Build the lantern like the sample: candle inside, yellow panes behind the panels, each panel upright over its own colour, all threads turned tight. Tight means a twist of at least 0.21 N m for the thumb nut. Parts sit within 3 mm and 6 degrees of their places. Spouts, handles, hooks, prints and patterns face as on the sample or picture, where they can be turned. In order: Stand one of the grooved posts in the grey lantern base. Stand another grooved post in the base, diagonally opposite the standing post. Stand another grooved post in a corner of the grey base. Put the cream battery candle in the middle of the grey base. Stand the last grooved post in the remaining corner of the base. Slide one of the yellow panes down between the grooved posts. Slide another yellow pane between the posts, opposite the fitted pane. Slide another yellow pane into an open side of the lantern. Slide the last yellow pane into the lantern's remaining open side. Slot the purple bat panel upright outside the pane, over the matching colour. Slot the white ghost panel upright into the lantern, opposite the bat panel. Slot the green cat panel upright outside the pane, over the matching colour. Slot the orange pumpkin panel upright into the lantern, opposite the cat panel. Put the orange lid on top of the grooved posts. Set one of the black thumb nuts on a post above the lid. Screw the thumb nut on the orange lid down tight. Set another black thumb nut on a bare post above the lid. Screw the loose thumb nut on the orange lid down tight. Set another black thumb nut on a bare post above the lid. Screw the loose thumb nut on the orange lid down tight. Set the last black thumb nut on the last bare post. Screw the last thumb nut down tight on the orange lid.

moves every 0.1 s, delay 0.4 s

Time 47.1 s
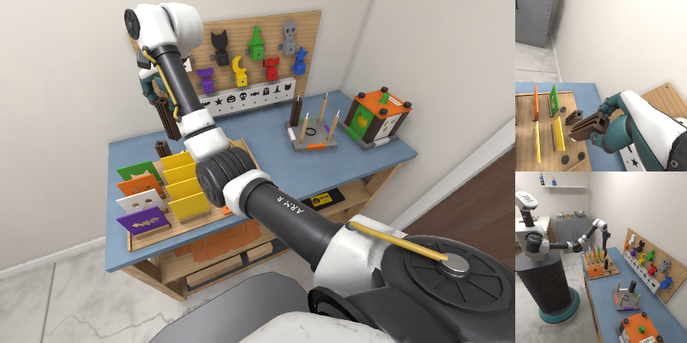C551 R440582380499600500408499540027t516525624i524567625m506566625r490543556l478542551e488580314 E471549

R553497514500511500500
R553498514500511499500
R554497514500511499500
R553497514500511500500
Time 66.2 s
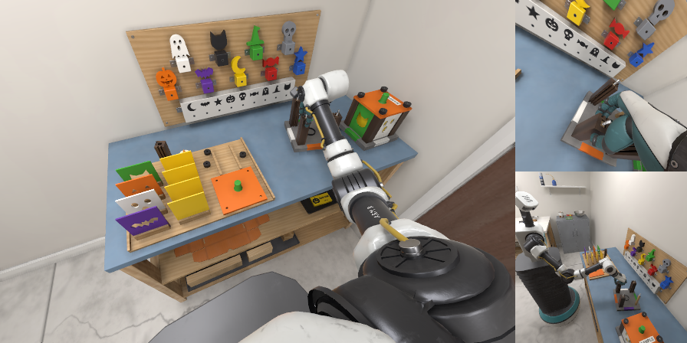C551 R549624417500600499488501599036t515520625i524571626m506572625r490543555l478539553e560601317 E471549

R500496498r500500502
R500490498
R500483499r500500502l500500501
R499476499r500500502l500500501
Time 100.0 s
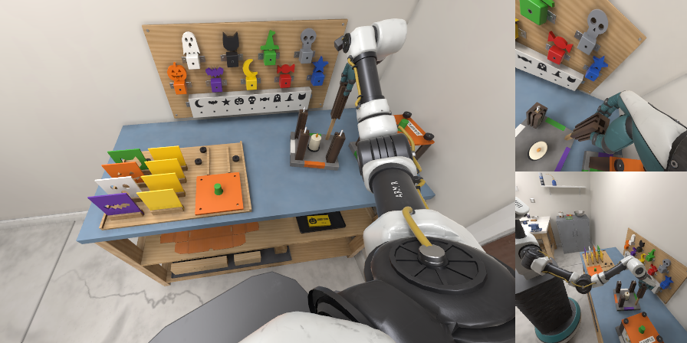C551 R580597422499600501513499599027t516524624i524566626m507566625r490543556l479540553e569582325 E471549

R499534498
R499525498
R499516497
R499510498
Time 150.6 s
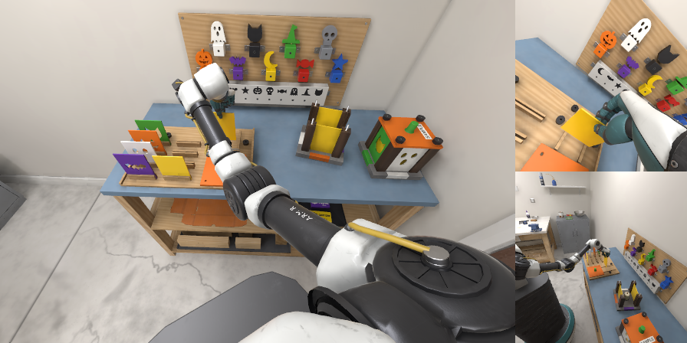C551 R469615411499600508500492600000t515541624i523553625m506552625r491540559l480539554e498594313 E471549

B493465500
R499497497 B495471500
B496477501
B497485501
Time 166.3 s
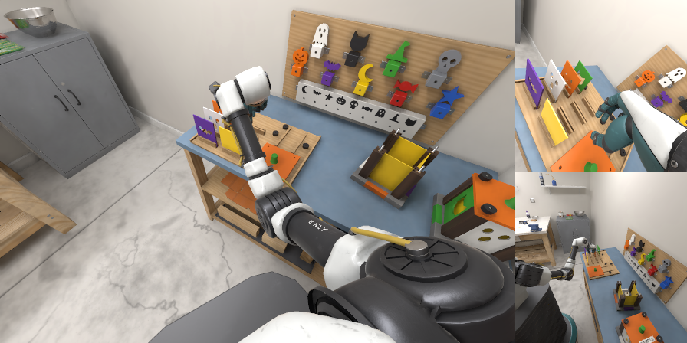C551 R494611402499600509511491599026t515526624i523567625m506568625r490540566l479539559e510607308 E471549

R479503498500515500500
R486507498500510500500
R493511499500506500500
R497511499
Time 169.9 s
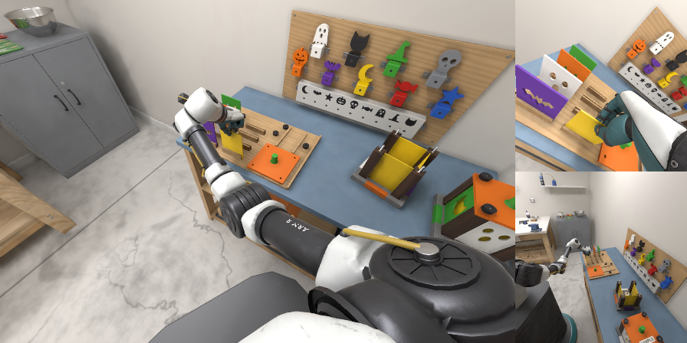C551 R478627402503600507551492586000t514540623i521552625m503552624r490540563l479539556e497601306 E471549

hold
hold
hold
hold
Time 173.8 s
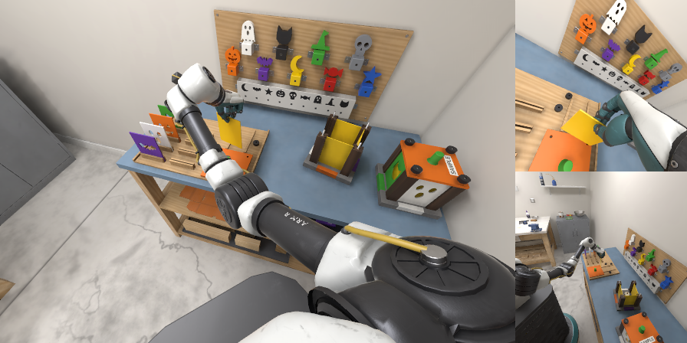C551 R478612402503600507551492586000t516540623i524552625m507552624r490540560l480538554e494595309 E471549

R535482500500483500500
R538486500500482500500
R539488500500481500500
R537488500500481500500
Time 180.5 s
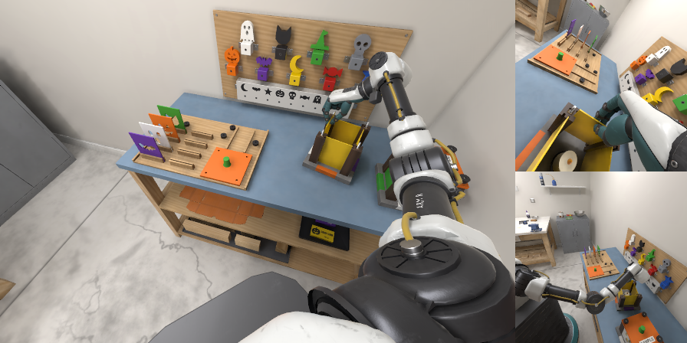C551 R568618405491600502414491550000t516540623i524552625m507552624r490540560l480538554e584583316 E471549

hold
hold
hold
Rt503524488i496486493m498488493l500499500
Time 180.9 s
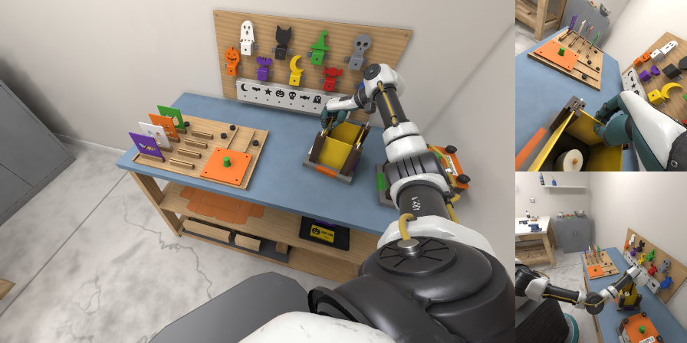C551 R568623405491600502414491550000t516540623i524552625m507552624r490540560l480538554e584584315 E471549

Rt501509497i499495498m499496498l500499500
Rt500499500i501501500m501501500l500501500
Rt501497500i501503500m502503500l500501500
Rt500496500i500505500m501505500
Rt500487500i501514500m501514500r500500502l500500502
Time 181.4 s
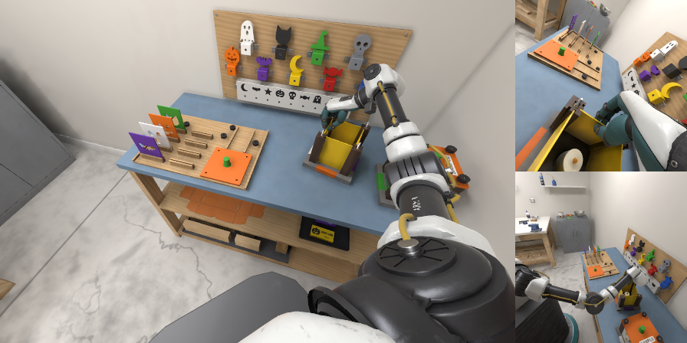C551 R568623405491600502414491550000t515540623i522552625m505552624r490540560l479538554e584584315 E471549

Rt500489501i500512500m500512501l500500503
Rt500493501i500508500r500500502
Rr500500502l500501503
Rr500500502
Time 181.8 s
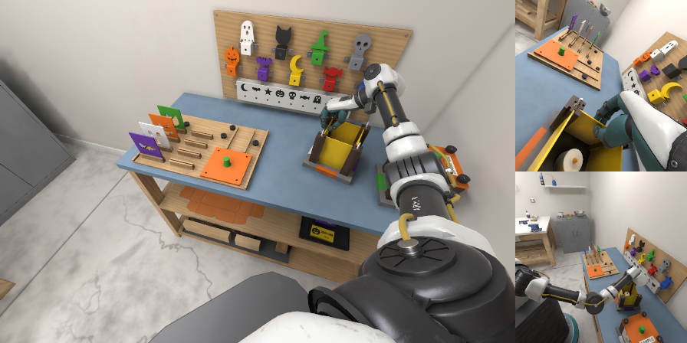C551 R568623405491600502414491550011t515533623i524559625m507560624r490540561l479538555e584584315 E471549

R499497498r500500502l501500502
R499488498r500500502
R499477498r500500502l500500501
R500472498
R499475497
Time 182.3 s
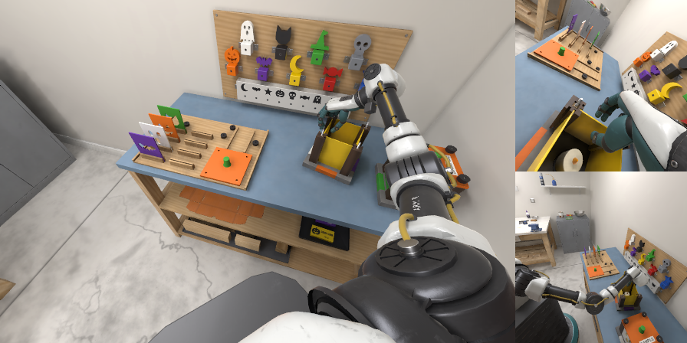C551 R568623405491600502414491550026t515526624i524567625m507567625r490540564l478539559e584584315 E471549

R499485497
hold
hold
hold
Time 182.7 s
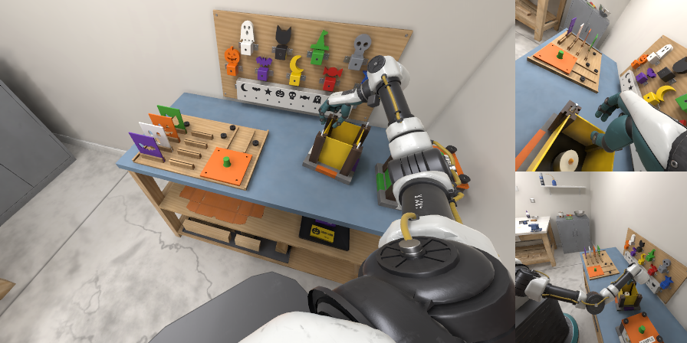C551 R568615405491600502414492550026t515526624i524567625m507567625r490540566l478539560e585581316 E471549

B501500504
B504500515
B508499530
B512499546
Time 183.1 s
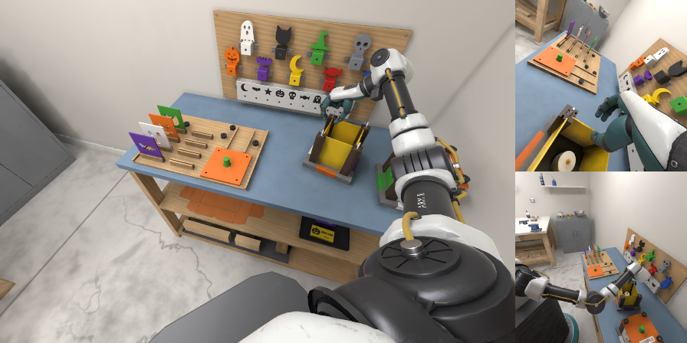C551 R568613405491600502414492550026t515526624i524567625m507567625r490540566l478539560e585581316 E471549

B515499558
B517499567
B518499570
B518499569
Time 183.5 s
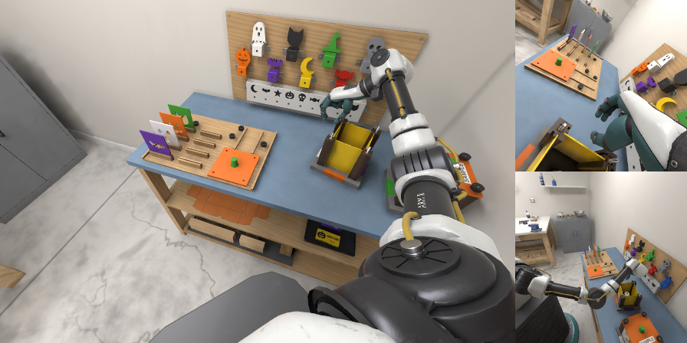C551 R568612405491600502414491550026t515526624i524567625m507567625r490540566l478539560e585581317 E471549

B517499565
B515499558
B512499546
B508499531
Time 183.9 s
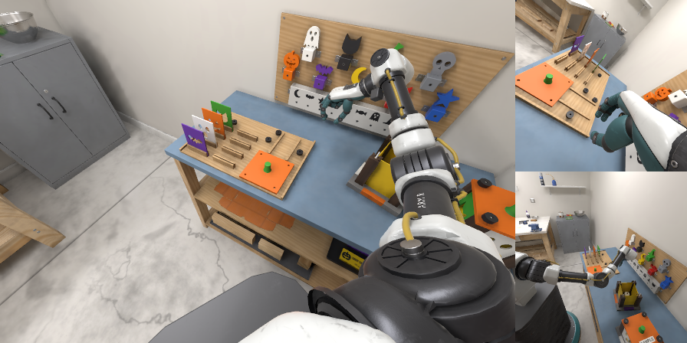C551 R568613404491600502414492550026t515526624i524567625m507567625r490540566l478539560e585581316 E471549

B504500515
hold
hold
hold
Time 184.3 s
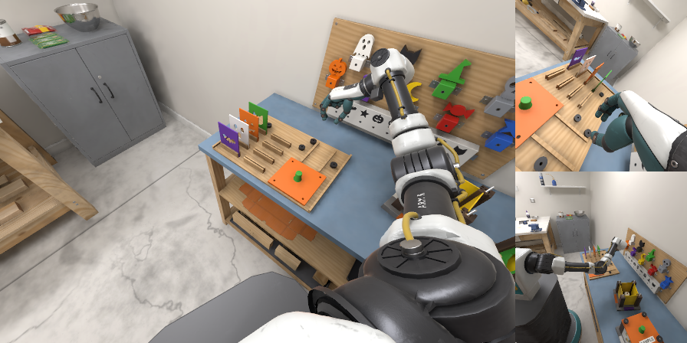C551 R568613404492600502414492550026t515526624i524567625m507567625r490540566l478539560e586581315 E471549

hold
hold
hold
hold
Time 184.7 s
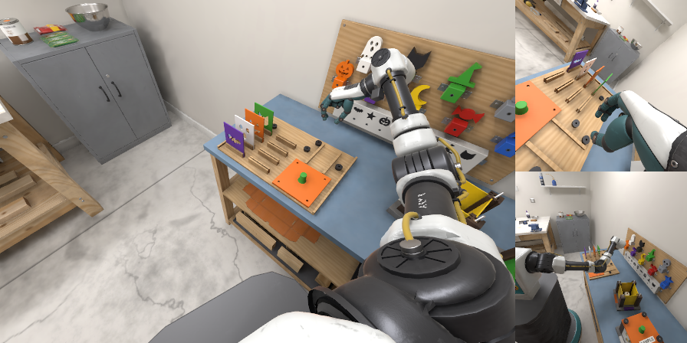C551 R568613405491600502414491550026t515526624i524567625m507567625r490540566l478539560e585581316 E471549

hold
R499487497
R496478498500502500500
R486478499500508500500
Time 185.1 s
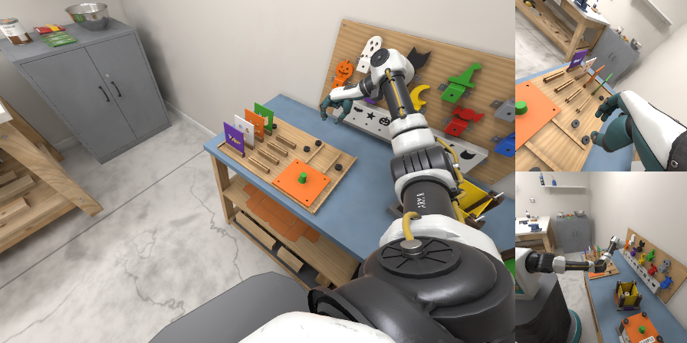C551 R568613405491600502414491550026t515526624i524567625m507567625r490540566l478539560e585581316 E471549

R475486498500514500500
R469494498500517500500
R467498498500518500500
R465501499500519500500
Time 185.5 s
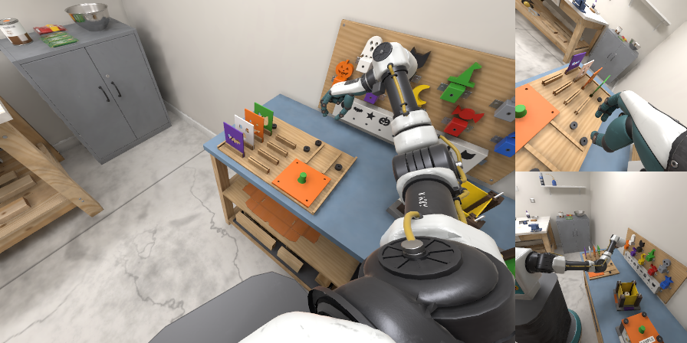C551 R566607405491600502416491554026t515526624i524567625m507567625r490540566l478539560e586580316 E471549

R465502499500519500500
R465502499500519500500
R466502500501519500500
R466501500501519500500
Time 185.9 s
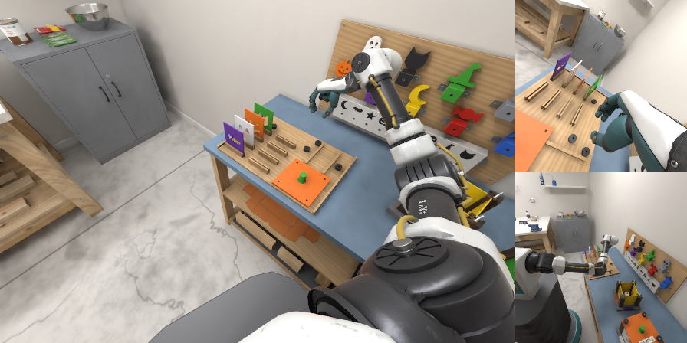C551 R553606405493600504433492573026t515526624i524567625m507567625r490540566l478539560e587586312 E471549

R466501499500519500500
R467501499500519500500
R466502500500519500500
R466501500500519499500
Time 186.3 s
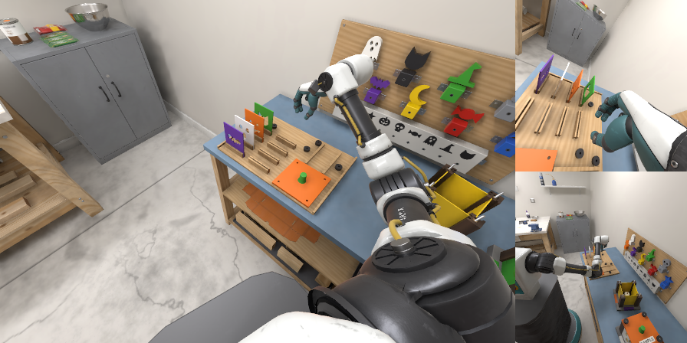C551 R538608405494600507455491589026t515526624i524567625m507567625r490540566l478539560e574598313 E471549

R466501499499519499500
R466501499499519499500
R467502499500519499500
R467501500500519499500
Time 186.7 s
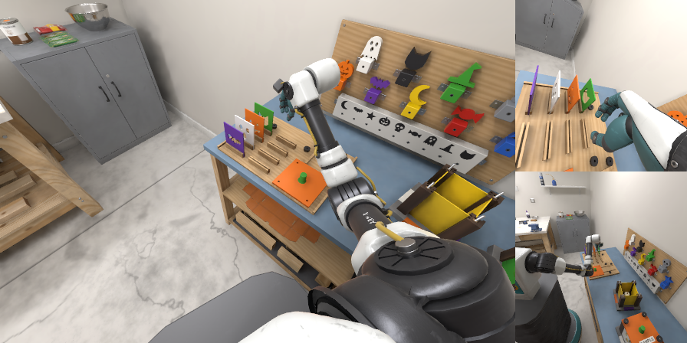C551 R525609406495600508481492598026t515526624i524567625m507567625r490540566l478539560e551607315 E471549

R467501500500519499500
R467501499500519499500
R466502499499519499500
R467501500499519500500
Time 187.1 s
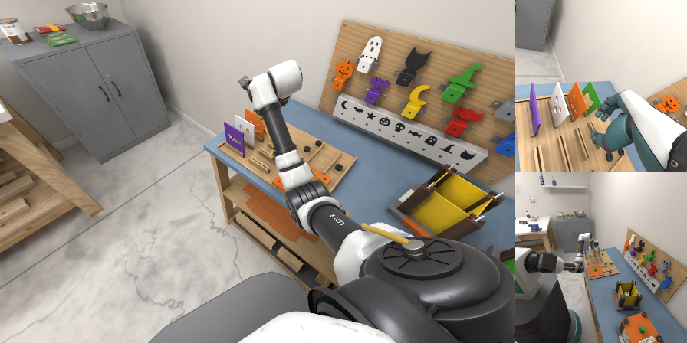C551 R511610406498600507508493599026t515526624i524567625m507567625r490540566l478539560e528608314 E471549

R466500500500519500500
R467501499500518499500
R467501499500518499500
R472502499500516500500
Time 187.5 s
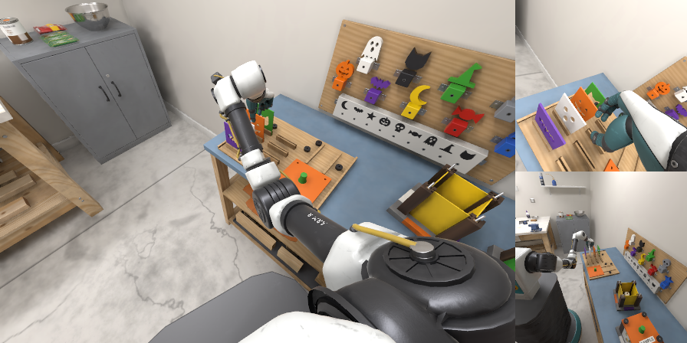C551 R497612406500600506535494593026t515526624i524567625m507567625r490540566l478539560e510602313 E471549

R477504499500513500500
R486508499500508500500
R493511499500504500500
R499510499
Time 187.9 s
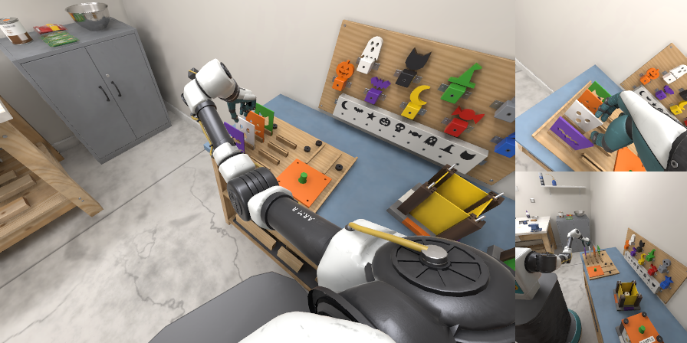C551 R485613406503600506558494581026t515526624i524567625m507567625r490540566l478539560e498593313 E471549

R500506499
R500503498
R499502498
hold
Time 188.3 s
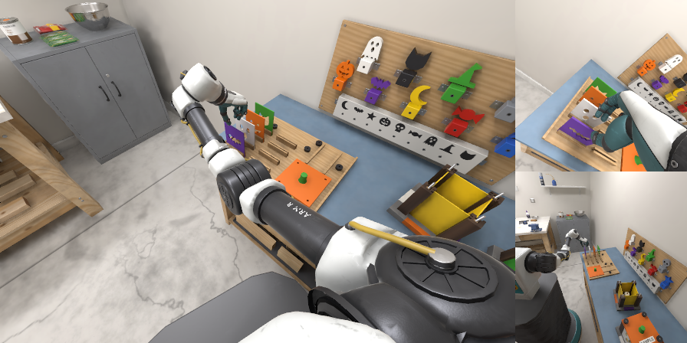C551 R481617407503600505564494577026t515526624i524567625m507567625r490540566l478539560e496590314 E471549

hold
hold
hold
hold
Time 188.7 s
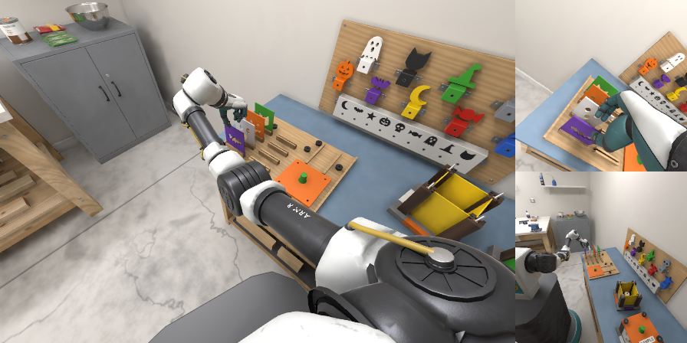C551 R481619407503600505564494577026t515526624i524567625m507567625r490540566l478539560e496591313 E471549

R501498499
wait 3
R500505499t500505500i500496500m500495500
R501512499
R501516498t500505500i500496500m500495500
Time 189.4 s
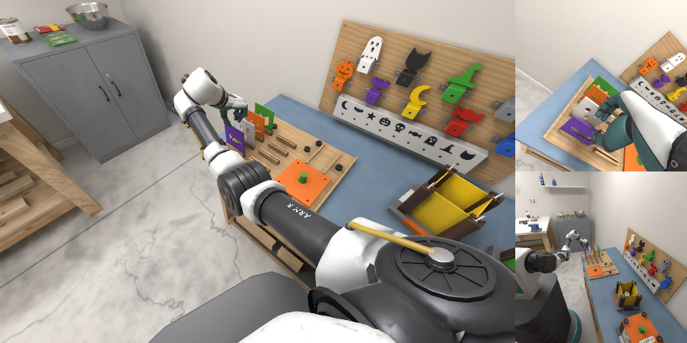C551 R481619407503600505564494577026t515526624i524567625m507567625r490540566l478539560e496591313 E471549

R500513498t499505500i500496500m500495500
R500507499i500496500m500495500
Rt500505500i500496500m500495500
Rt500505500i500495500m500495500
Rt500505500i500495500m500495500
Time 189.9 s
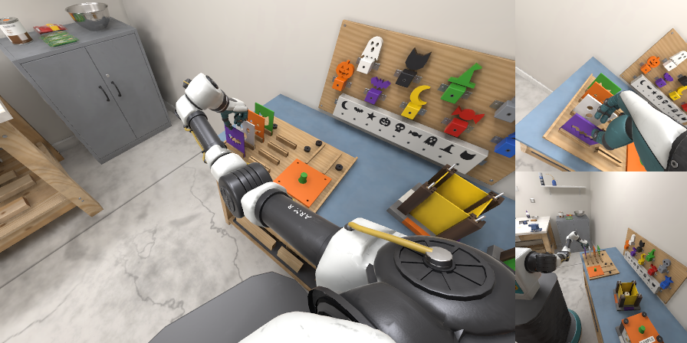C551 R481624407503600505564494577016t516532624i524563625m507562625r490540566l478539560e497593313 E471549

Rt500505500i500495500m500495500
Rt500501500i500495500m500499500
Rt500502499m499498499
Rt502517494i498494497m499492496r500500499l501500499
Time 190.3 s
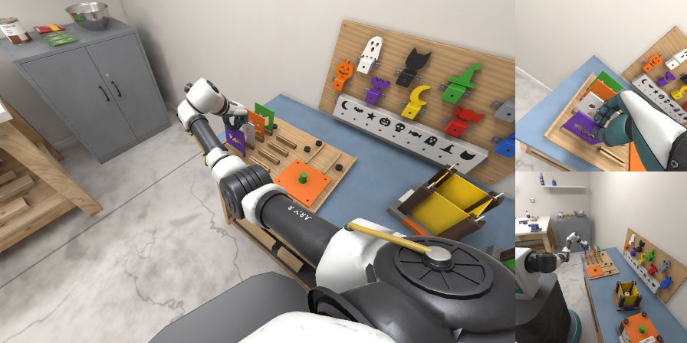C551 R481626407503600505564494577004t515537625i524557625m507556625r490540566l478539560e497593313 E471549

Rt503531486i497489494m499486493r500500497l501500497
Rt505539479i496484492m498482490
Ri496483492r500500497l501500497
Rm495482489r500500497l501500497
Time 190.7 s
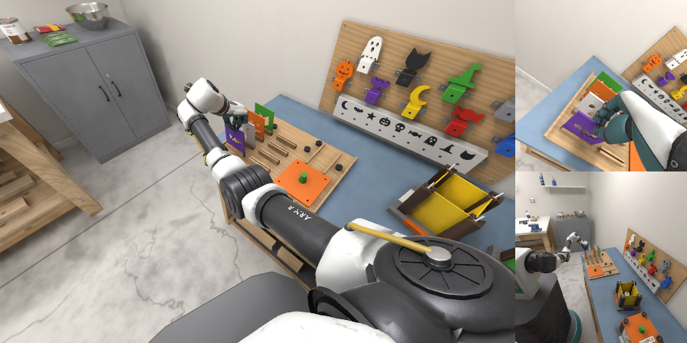C551 R481626407503600505564494577001t515538625i524554626m506554626r490540566l478539560e497593313 E471549

R499498498r500500497
Rr500500497l500500498
hold
Rr500501497l500500498
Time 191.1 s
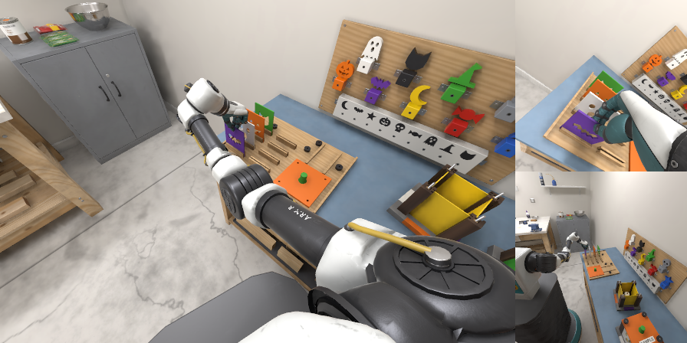C551 R481626407503600505564494577000t516540624i527553625m508553625r490540562l479539556e497593313 E471549

Rl501499500
Rl501499501
hold
hold
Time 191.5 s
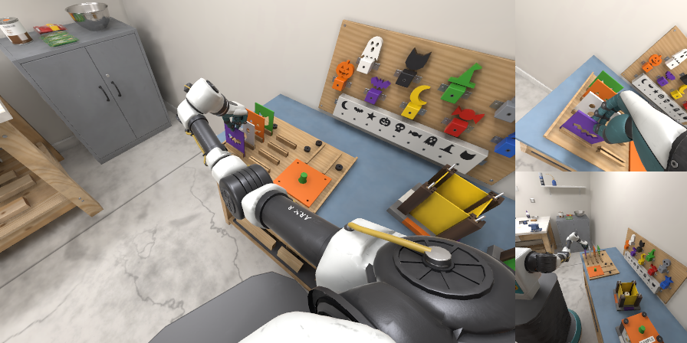C551 R481626407503600505564494577000t516540624i527553625m507553625r491540558l479539553e497593313 E471549

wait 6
R500488499
R500477499
R500464499
R500458498
R499451498
R499448498
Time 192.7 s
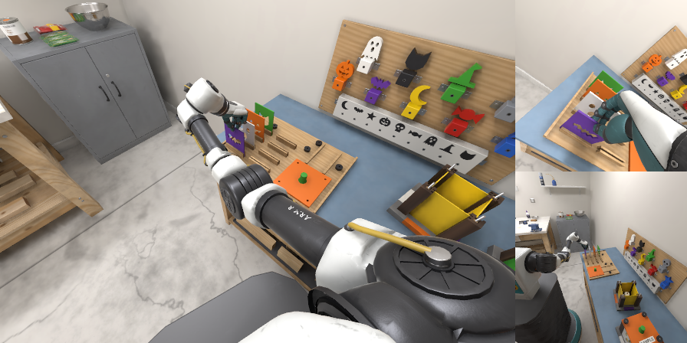C551 R481623407503600505564494577000t516540624i527553625m507553625r491541558l480538554e496591313 E471549

R500451498
R500456498
R500465499
R500475499
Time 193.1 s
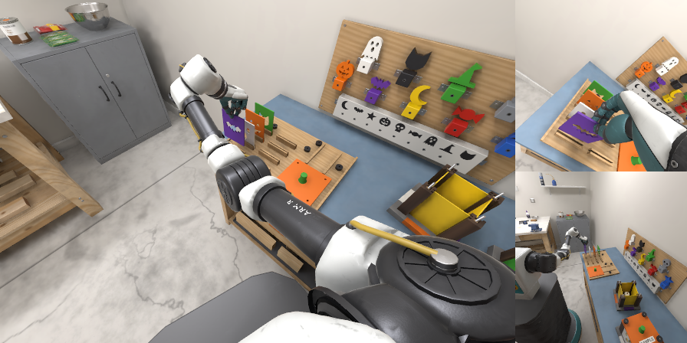C551 R481606407503600505564494577000t515540624i527552625m508553625r491541558l480538554e494584316 E471549

R500487498499500500500
hold
hold
hold
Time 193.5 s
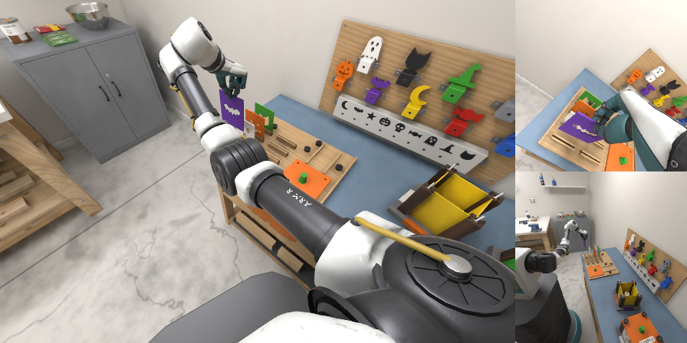C551 R481590407503600505564494577000t515540624i527552625m508553625r491541558l480538554e493577319 E471549

hold
B500499494
B499498483
B498497470
B498496458
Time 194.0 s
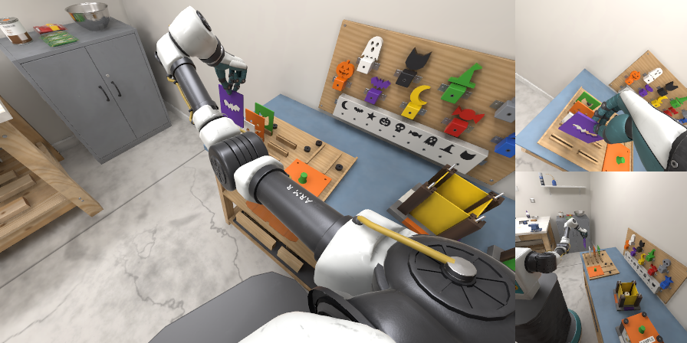C551 R481588407503600504564495577000t515540624i527552625m508553625r491541558l480538554e493576319 E471549

B497494448
B496493440
B496493431
B496492425
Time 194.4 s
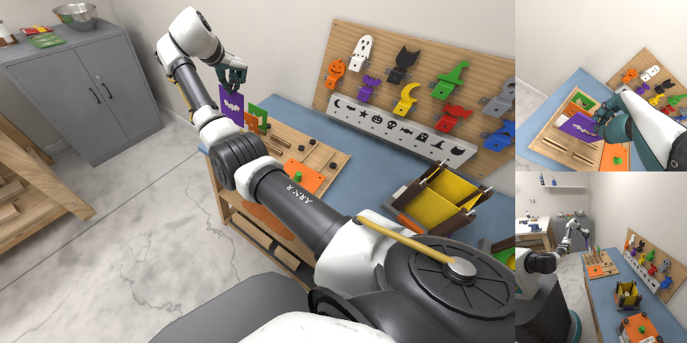C551 R482588407503600504564495577000t515540624i527552625m508553625r491541558l480538554e496576319 E471549

B496492423
B495492422
B495492423
B495492425
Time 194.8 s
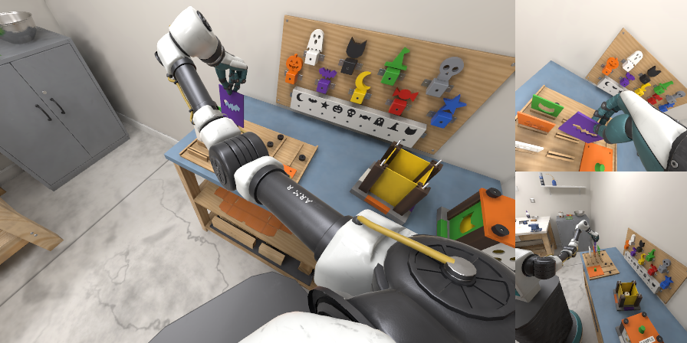C551 R482588407503600504564495577000t515540624i527552625m508553625r491541558l480538554e496576319 E471549

B496493431
B497493437
B497494445
B497495457
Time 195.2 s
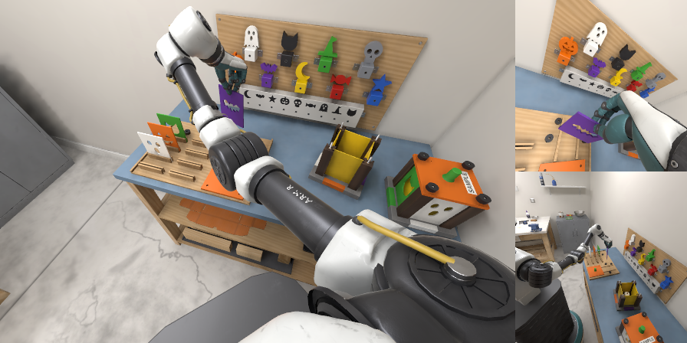C551 R481588407503600504564495577000t515540624i527552625m508553625r491541558l480538554e496576319 E471549

B498497468
B499498479
hold
hold
